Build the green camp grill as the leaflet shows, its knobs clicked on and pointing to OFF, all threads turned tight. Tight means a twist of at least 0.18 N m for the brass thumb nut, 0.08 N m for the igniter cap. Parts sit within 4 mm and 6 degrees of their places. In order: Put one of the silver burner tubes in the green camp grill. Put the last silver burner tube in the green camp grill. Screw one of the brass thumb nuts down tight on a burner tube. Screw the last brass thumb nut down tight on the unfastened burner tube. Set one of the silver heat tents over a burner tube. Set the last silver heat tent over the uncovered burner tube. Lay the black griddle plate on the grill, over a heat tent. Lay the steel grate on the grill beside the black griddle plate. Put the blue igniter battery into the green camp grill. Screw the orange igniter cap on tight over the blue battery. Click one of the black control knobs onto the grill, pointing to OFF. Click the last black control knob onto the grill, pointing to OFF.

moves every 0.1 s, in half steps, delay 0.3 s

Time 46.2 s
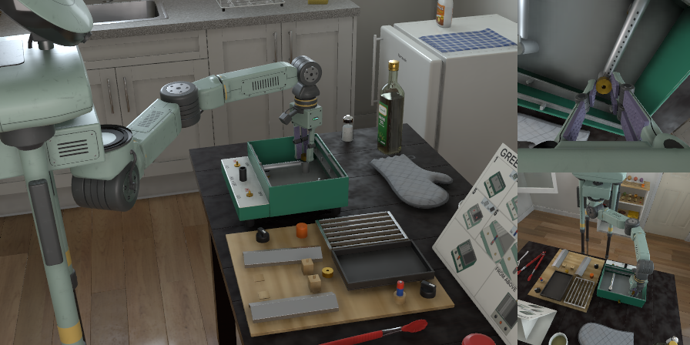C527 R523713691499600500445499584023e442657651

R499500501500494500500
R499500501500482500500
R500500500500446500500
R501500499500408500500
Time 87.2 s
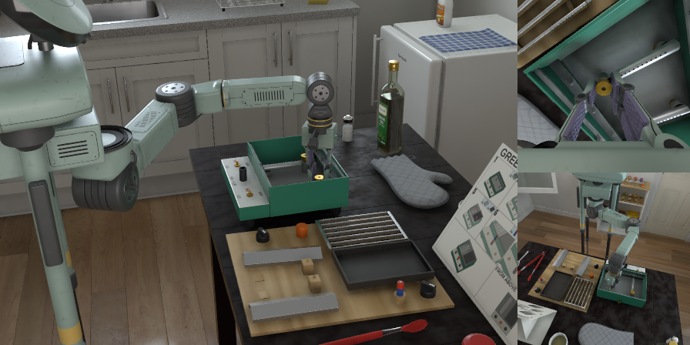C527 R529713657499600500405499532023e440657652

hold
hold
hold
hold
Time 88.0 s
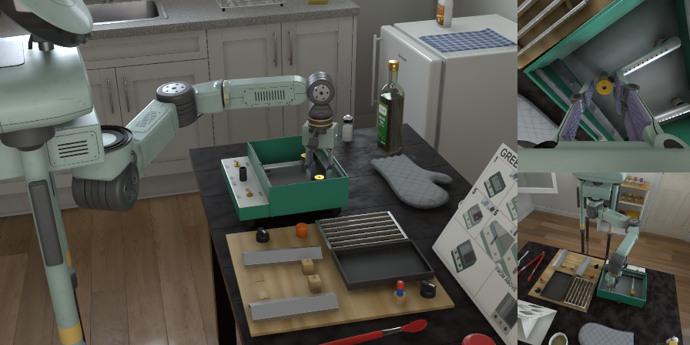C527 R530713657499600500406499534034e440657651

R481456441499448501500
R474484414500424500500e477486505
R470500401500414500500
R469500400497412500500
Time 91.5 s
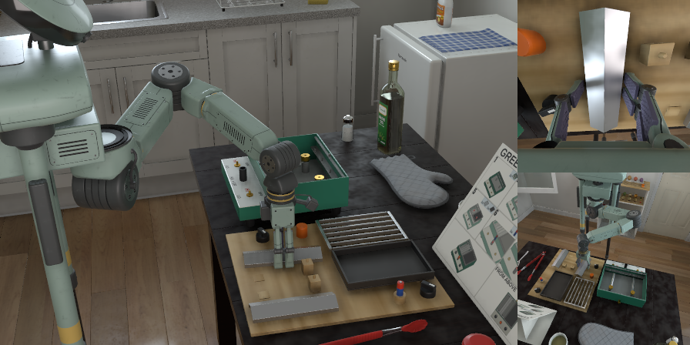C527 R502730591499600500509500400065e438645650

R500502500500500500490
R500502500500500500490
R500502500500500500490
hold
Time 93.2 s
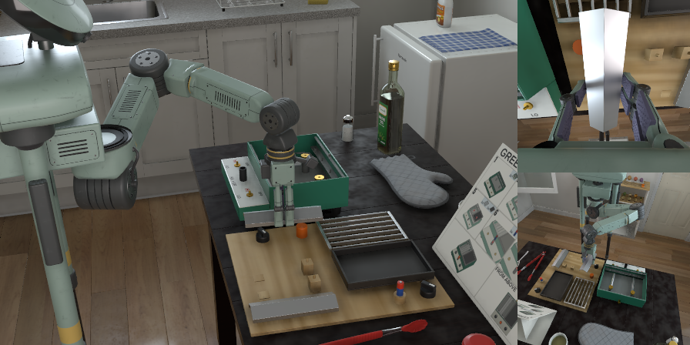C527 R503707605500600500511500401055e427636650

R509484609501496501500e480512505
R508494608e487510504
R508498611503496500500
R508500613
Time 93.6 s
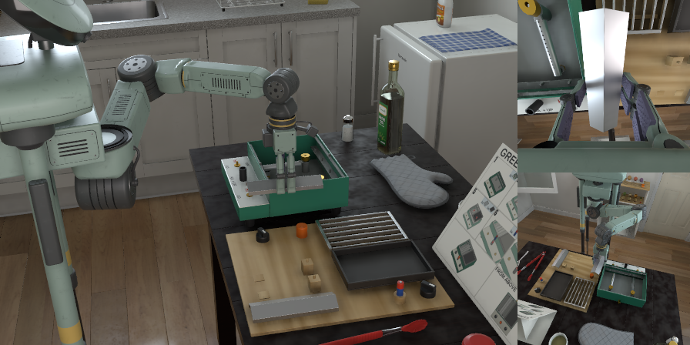C527 R505698627500600499513499401055e419641653

R509500612501496499500
R511500614501496499500e510498499
R509500612501496499500
R509498612
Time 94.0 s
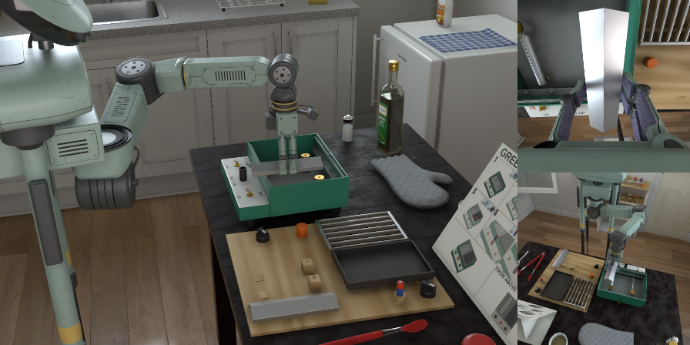C527 R507698650499600499516499401055e417643653

R508498608503496500500
R508500599
R508512575
R506520547
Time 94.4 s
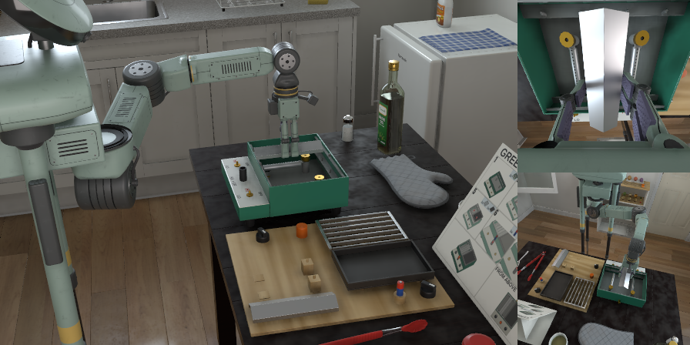C527 R509698674500600499518499402055e421644653

R505514520
R503506506501498499500
hold
R500500500
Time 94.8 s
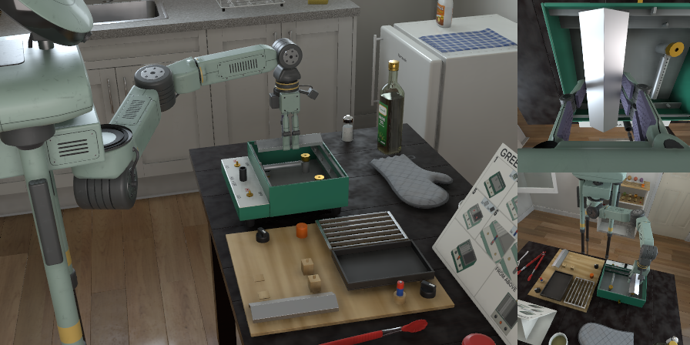C527 R510700688499600499519500402055e427647653

hold
hold
hold
hold
hold
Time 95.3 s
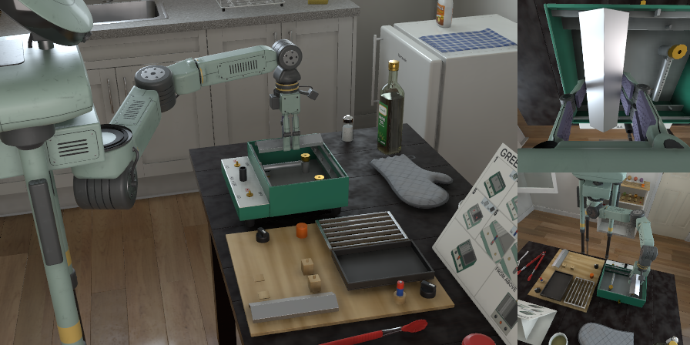C527 R510701689500600500520500402055e427647653

R500510500
R500520500
R499524499
R499522499
R500526500
R501532501
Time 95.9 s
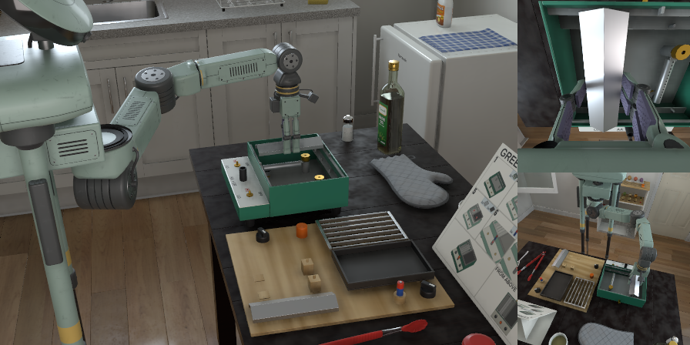C527 R510704689500600500520500402055e427648653

R500532500
R500526500
R500512500
hold
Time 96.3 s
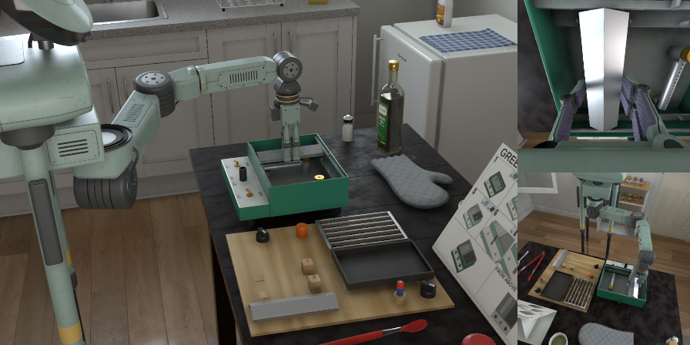C527 R510710689500600500520500402055e427651654

hold
R500502500500500500510
R500502500500500500509
hold
hold
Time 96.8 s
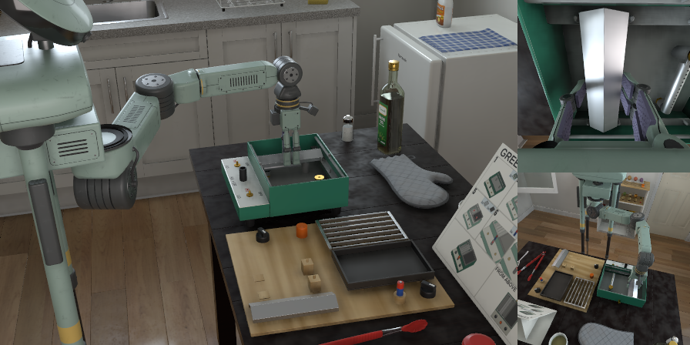C527 R510712689500600500520500402055e427653654

hold
hold
hold
hold
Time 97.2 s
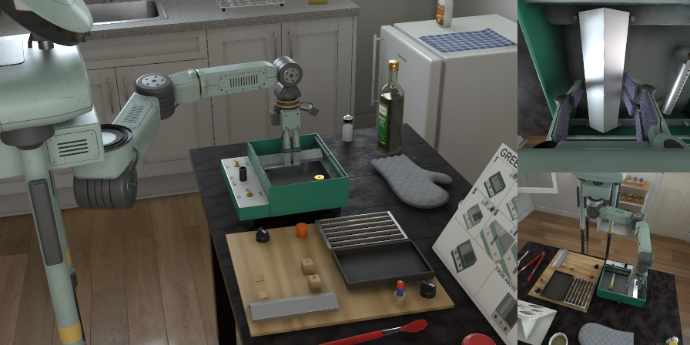C527 R510712689500600500520500402064e427653654

R500474500
R500448497
R501432477
R501440452
R504460425500502500500
R503486404
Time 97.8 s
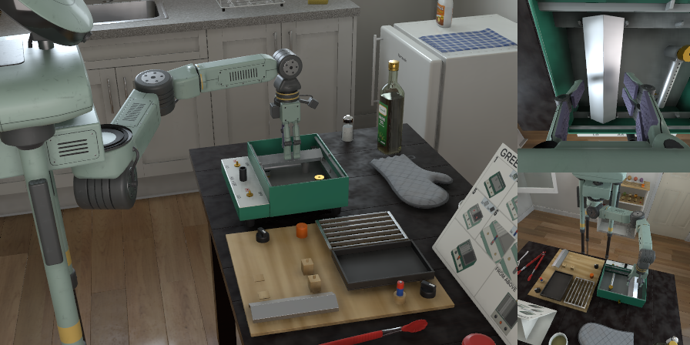C527 R510705688500600500520500402064e427650654

R503500395
R505502391
R503500393
R505500391
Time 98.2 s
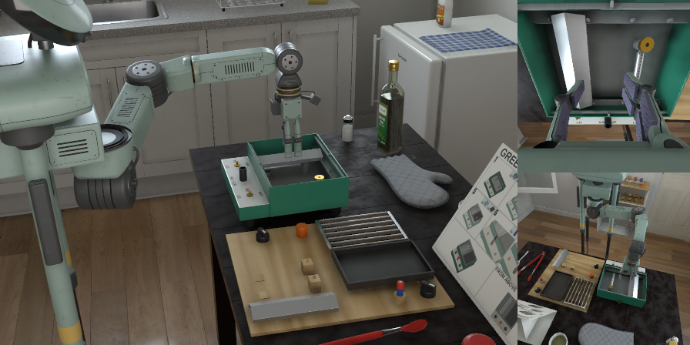C527 R511698671500600501519501402064e423644653

R505500391
R505500394
R505500391499502501500
R505500394
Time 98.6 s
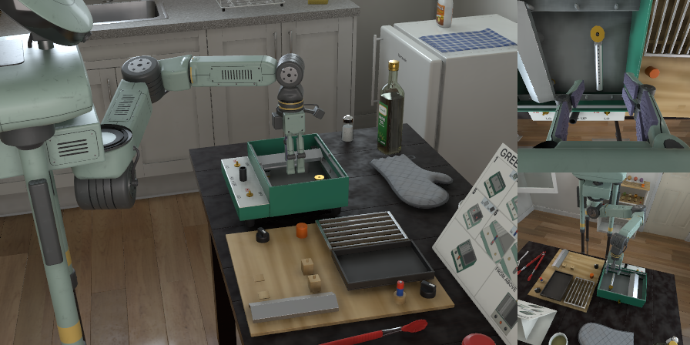C527 R511699648500600501519501402064e421641653

R505502394
R505506394
R503512393
R505518397
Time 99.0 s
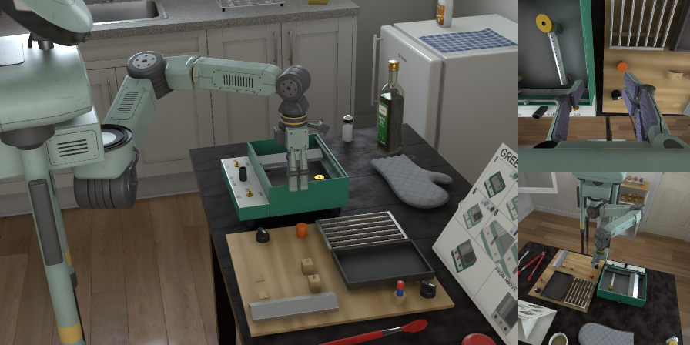C527 R512699625500600501518501402064e425638651

R505522394
R505522394e560508485
R503522395497502500500e570536487
R503522395e571536482
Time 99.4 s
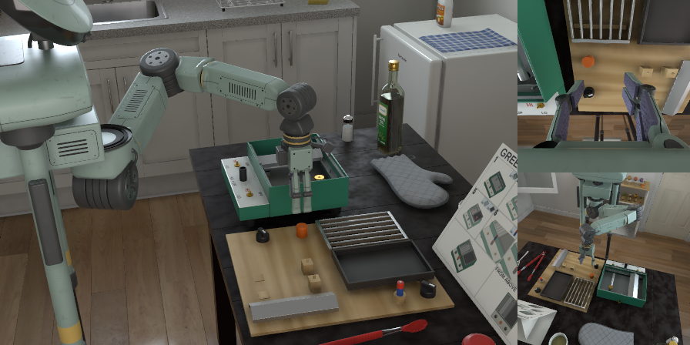C527 R512702602500600501519501402064e433635648

R505522397e572516471
R505520394e576504461
R503520395
R503522395
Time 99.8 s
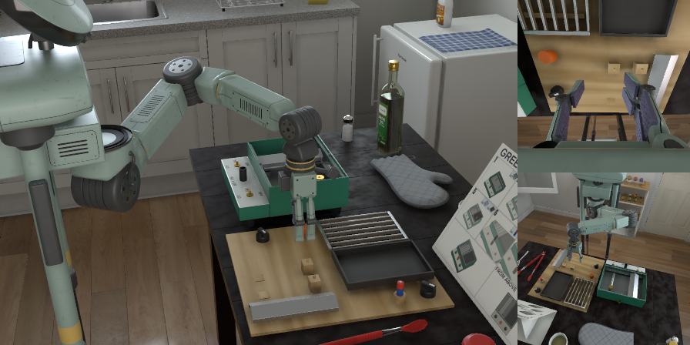C527 R513706579500600500518500402064e448640644

R504522403
R504520408
R502526432500502500500
R503528459
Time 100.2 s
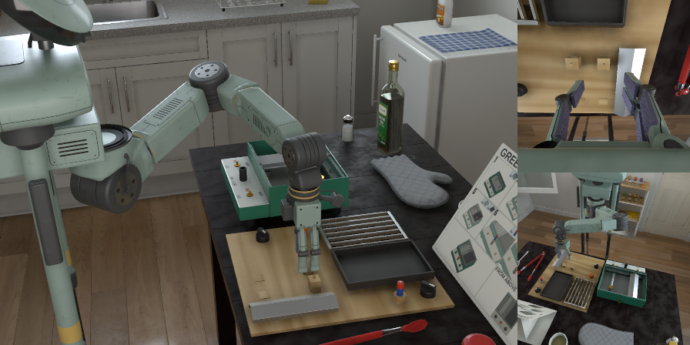C527 R513711557500600500518500402064e464640635

R501520483
hold
hold
hold
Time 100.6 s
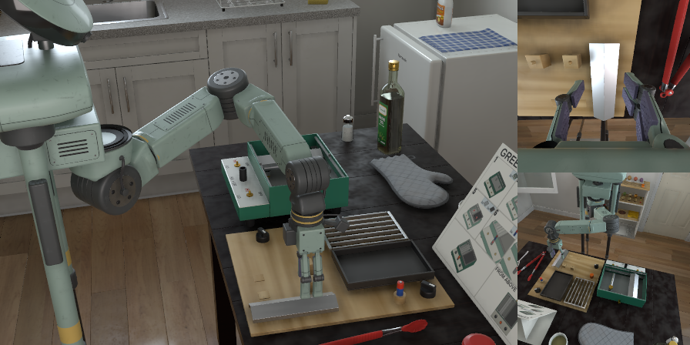C527 R514716544500600501517501401064e475641625

hold
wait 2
R483508497
R468518495
R465526495
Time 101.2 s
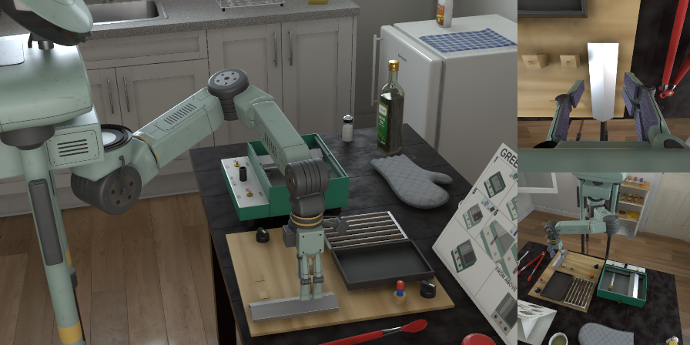C527 R514717544500600500517500401064e475642625

R473528498
R483532499
R494534500
R500534500
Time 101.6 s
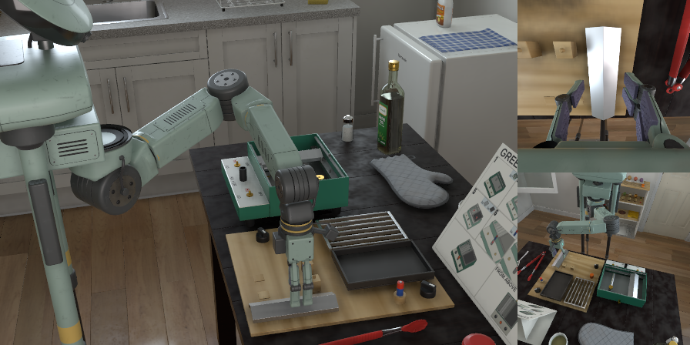C527 R508721543500600500517500401064e475642625

R500530500
R500518500
hold
hold
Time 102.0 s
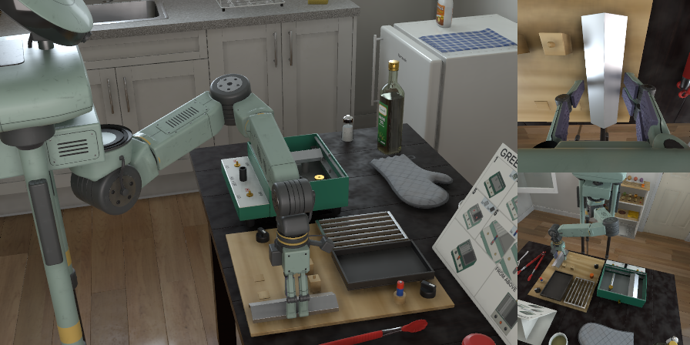C527 R506728543500600500517500401064e476645625

R500498500500500500460
R500500500500500500460
R500500500500500500460
R500500500500500500460
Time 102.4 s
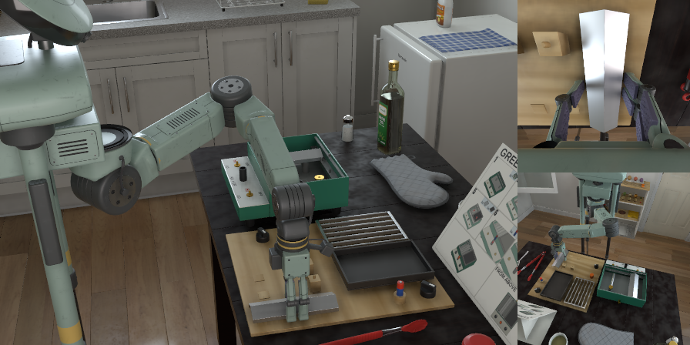C527 R506729543500600500517500401064e476647625

R500500500500500500490
R500500500500500500490
R500500500500500500490
hold
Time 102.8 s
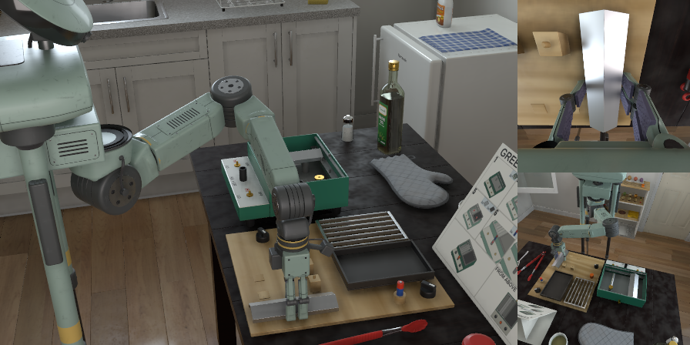C527 R506729543500600500517500401055e476647625

hold
hold
R500478500
R499452501
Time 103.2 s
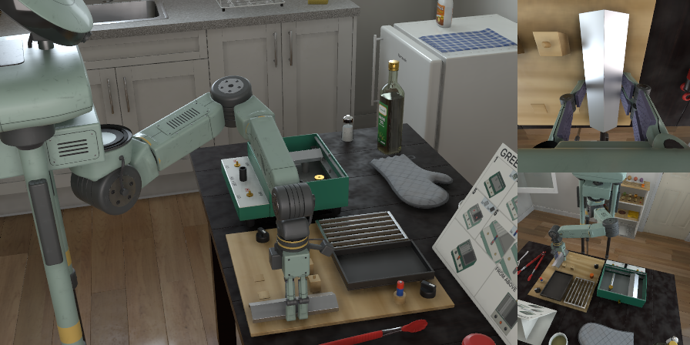C527 R506729543500600500517500401055e476647625

R500430511
R503422527
R508438561500498500500
R508462594e432498556
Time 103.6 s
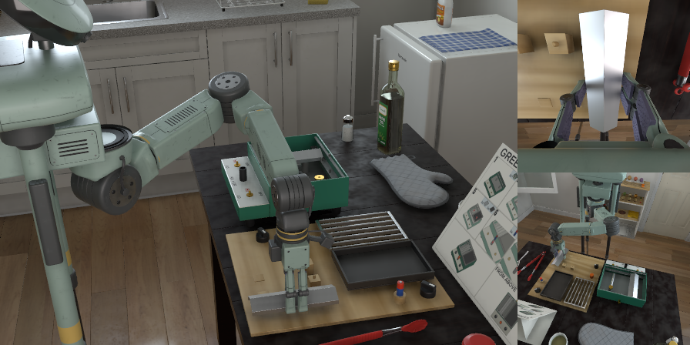C527 R506723543500600500517500401055e475644626

R509476609e422508563
R508478611
R509478609
R509478606
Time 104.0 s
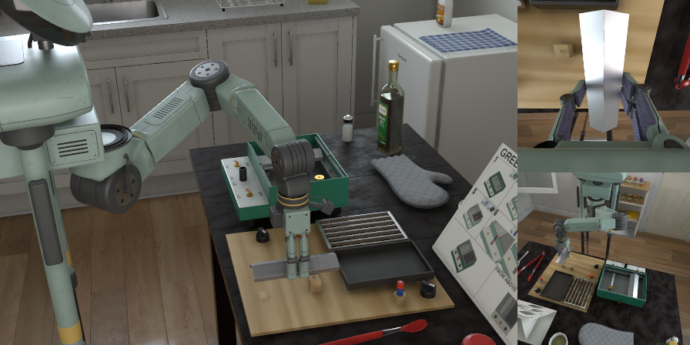C527 R508711558500600500518500402055e464639634

R511476608500498500500
R508476608
R509476609
R509476609503498500500
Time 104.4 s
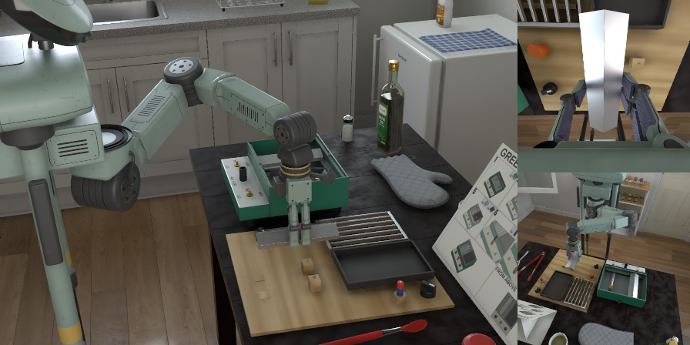C527 R510707581500600499518499402055e448640644

R511476611
R509478609
R509484606
R511488608
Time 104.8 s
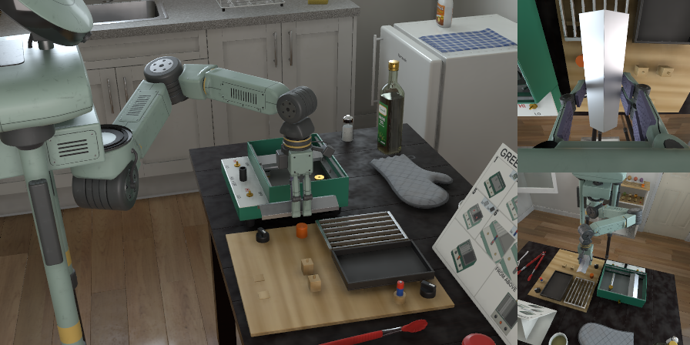C527 R512701605500600500519500402055e435641650

R511492611501498499500
R509494609
R509496606
R510498598
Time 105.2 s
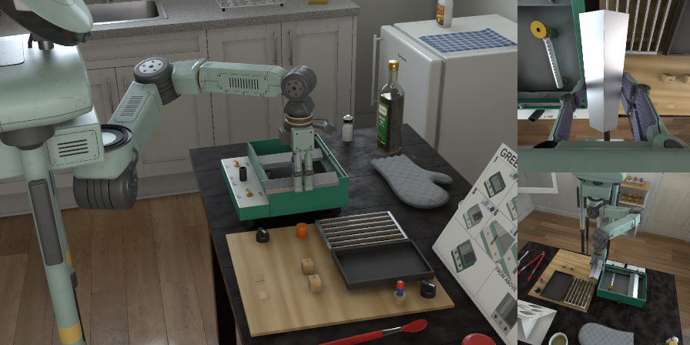C527 R515698628500600500519500402055e428642652

R506510574
R506520547
R504516521
hold
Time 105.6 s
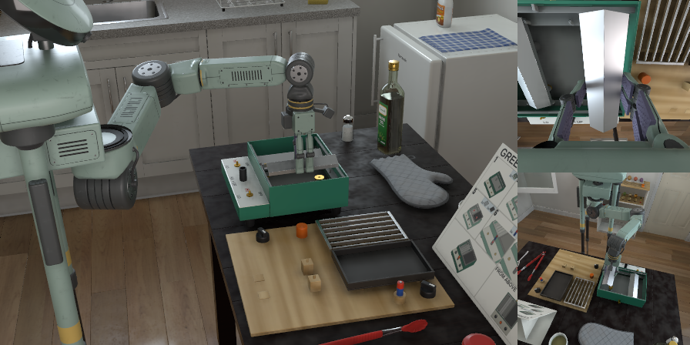C527 R517698650500600499520499402055e427644653

hold
hold
hold
hold
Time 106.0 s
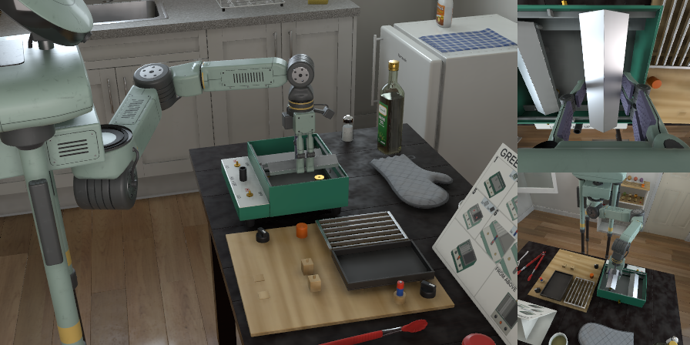C527 R518700654500600500520500402055e427646653

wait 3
R500510500
R499520501500498500500
R499524501
R500522500
R499526499
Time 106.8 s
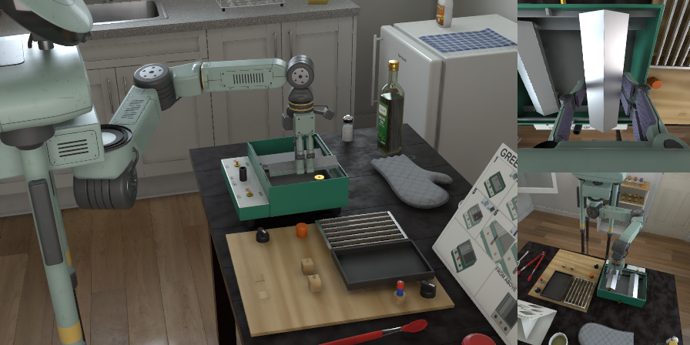C527 R517702654500600500520500402055e427646653

R500532500
R500532500
R501526499
R500514500
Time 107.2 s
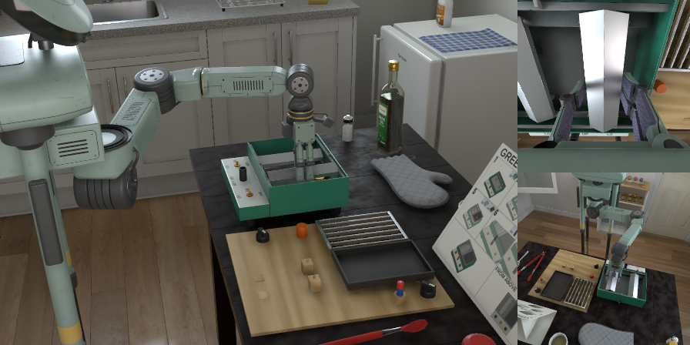C527 R517708654500600500521500402055e427649654

hold
hold
R500500500500500500510
R500500500500500500509
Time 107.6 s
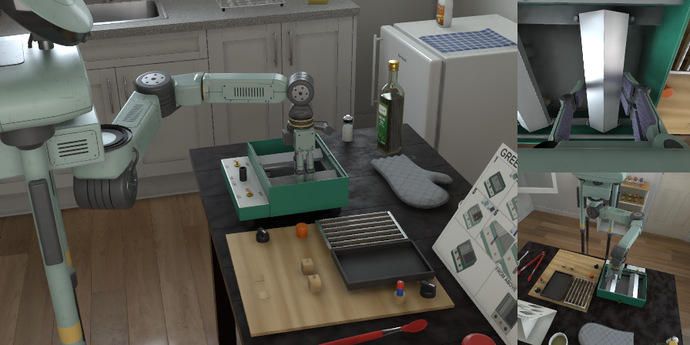C527 R517712654500600500521500402055e427651654

hold
hold
hold
hold
